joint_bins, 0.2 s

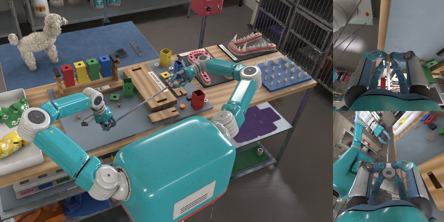R joints 74 85 -82 86 3 77 -103, 453 -298 198, -7 98 -19, 2 -19 -98, 20, tips 0 -16 123, 17 0 122, 0 18 123, -16 0 122. L joints 109 53 -94 110 -66 57 121, 421 77 126, 2 -30 -95, 66 72 -21, 16, tips 0 14 121, 14 0 122, 0 -15 122, -14 0 122. Torso joints 397. Base. Camera -590 514 1256, 58 -44 -69, -56 -83 6

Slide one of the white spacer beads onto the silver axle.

129 128 129 131 128 125 129 10 128 128 128 128 128 128 128 127 128 128 128 128 128 128 128 128 128 128 128 1 128 128 128 128 128 128 128 128 128 128 128 128 128 128 128 128
